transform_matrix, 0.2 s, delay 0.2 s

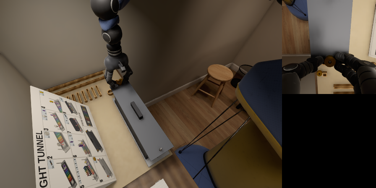R 595 -406 154, 1 -1 -100, 95 31 1, 29, tips 0 -26 176, 15 25 178, -15 25 178. Base. Camera 549 94 663, -9 -62 -78, -99 13 1
matrix: -0.314 0.949 0.009 0.595 0.949 0.314 -0.005 -0.406 -0.008 0.007 -1.000 0.154; gripper: 0.029; thumb: 0.000 -0.026 0.176; index: 0.015 0.025 0.178; middle: -0.015 0.025 0.178
base: 0.000 0.000 0.000

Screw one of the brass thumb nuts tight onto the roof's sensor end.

matrix: -0.885 0.466 0.007 0.595 0.466 0.885 -0.005 -0.408 -0.009 -0.001 -1.000 0.155
